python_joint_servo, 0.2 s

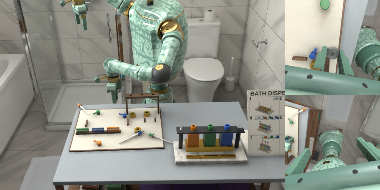R joints 135 27 -102 90 -96 119 -159, 443 -118 419, -1 0 -100, 0 -100 0, 110. L joints 72 50 -81 115 -141 106 -6, 409 217 86, -1 0 -100, -60 -80 0, 26. Torso joints 362. Base. Camera 945 1614 1032, -38 -76 -53, -88 47 -3
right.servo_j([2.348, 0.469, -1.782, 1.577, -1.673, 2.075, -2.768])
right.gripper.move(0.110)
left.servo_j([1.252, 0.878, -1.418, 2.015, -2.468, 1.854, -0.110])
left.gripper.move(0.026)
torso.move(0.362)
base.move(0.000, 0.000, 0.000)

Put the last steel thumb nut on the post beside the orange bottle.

right.servo_j([2.348, 0.468, -1.781, 1.578, -1.672, 2.075, -2.767])
left.servo_j([1.337, 0.930, -1.369, 2.077, -2.419, 1.969, -0.037])
left.gripper.move(0.017)
